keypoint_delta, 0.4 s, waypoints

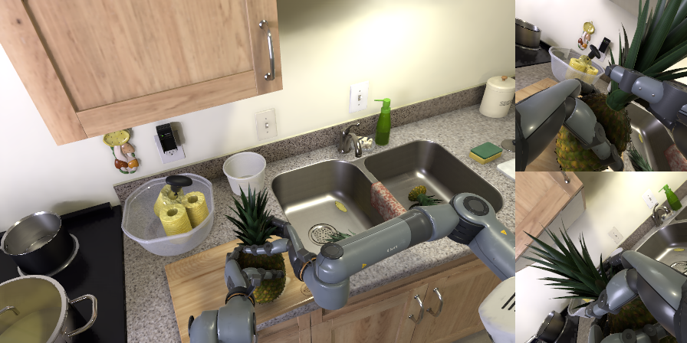R -79 684 588, -95 14 29, 29 1 96, 61, tips 18 6 126, 27 88 125, 6 78 124, -16 82 121. L -84 780 592, 57 43 70, 77 0 -63, 96, tips 17 26 116, 28 -100 124, 6 -105 124, -18 -107 121. Camera 1844, -7 63 77, 99 11 0

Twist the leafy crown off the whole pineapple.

R505500529509499459471498435t500533499i499483500m500481495r500499500 L502502501497499501505500496t497471509i498528502m500522501r500510502
